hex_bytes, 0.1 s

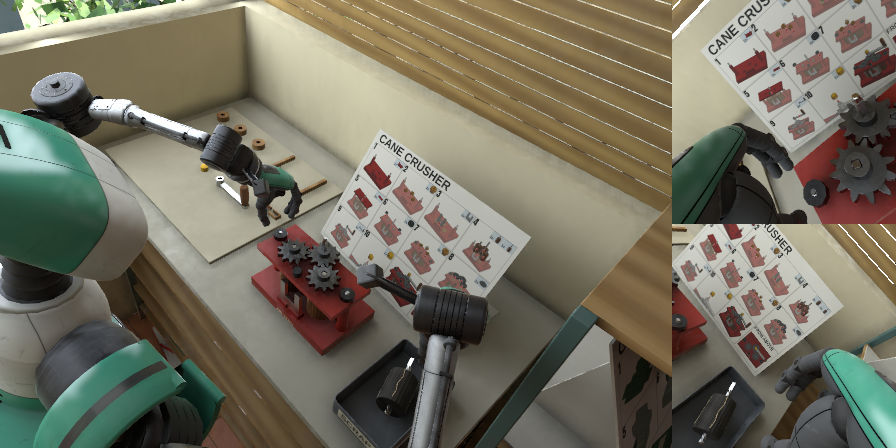R 195 588 390, 0 100 0, 52 1 86, 44, tips 15 17 124, 23 76 126, 6 77 126, -10 40 66, -21 39 59. L -58 676 734, 1 100 0, -80 1 -60, 40, tips 15 -19 125, 23 -74 125, 6 -74 125, -10 -40 66, -21 -39 59. Base. Camera 846, 6 68 73, 100 -9 0

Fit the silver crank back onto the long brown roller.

8008008008008008008938008008008008008008008008008008008008008008006DB7D083D8067FA7D9955800800800800800800800800800800800800800800800800800800
